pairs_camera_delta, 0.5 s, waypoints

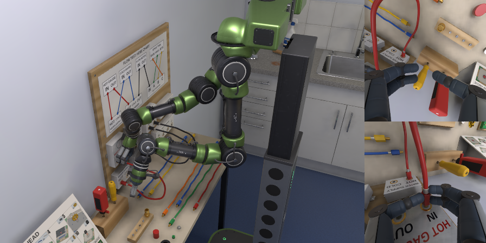R -265 189 1656, -33 92 23, -31 12 -94, 7, tips 0 -10 125, 12 13 131, -12 14 132. L -205 271 1531, -28 58 77, -9 78 -62, 24, tips 0 21 129, 12 -20 131, -12 -20 130. Base. Camera 2106, -1 -84 -54

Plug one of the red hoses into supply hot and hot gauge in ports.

R: position x=-14 y=-4 z=+5 rotation rx=+0.0 ry=+0.1 rz=+0.2 grip=-7 thumb thumb_x=+0 thumb_y=+16 thumb_z=-11 index index_x=+0 index_y=-17 index_z=-11 middle middle_x=+0 middle_y=-18 middle_z=-12 | L: position x=-1 y=+0 z=+1 grip=-1 thumb thumb_x=+0 thumb_y=+0 thumb_z=+0 index index_x=+0 index_y=+0 index_z=+0 middle middle_x=+0 middle_y=+0 middle_z=+0 | base forward=+0 left=+0 turn_left=+0.0
